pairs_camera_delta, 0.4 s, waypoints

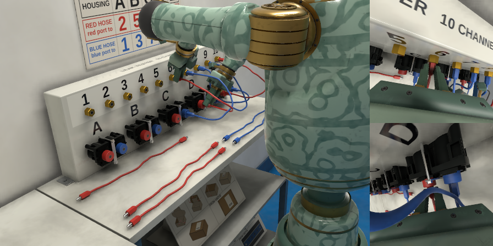R 89 -75 1352, -49 85 17, 55 15 82, 15. L -23 -166 1261, -19 60 78, 56 -58 59, 15. Base. Camera 554, -6 -92 -40

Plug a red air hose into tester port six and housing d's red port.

R: position x=-3 y=+0 z=+2 rotation rx=+0.4 ry=-0.1 rz=+0.5 grip=-15 | L: position x=-3 y=+0 z=+2 rotation rx=+0.9 ry=-1.4 rz=+0.6 grip=-15 | base forward=+0 left=+1 turn_left=+0.0
